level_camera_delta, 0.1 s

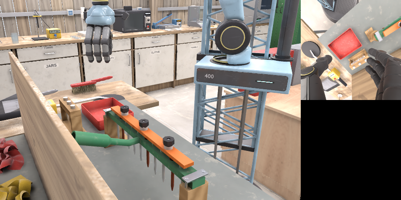R -181 201 1028, 0 100 0, -13 0 -99, 105, tips 0 -69 176, 30 59 178, 0 59 178, -30 59 178. Camera 495, 0 36 93, 100 1 0

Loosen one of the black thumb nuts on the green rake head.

R508503479500538500482t500509500i500489500m500489500r500489500
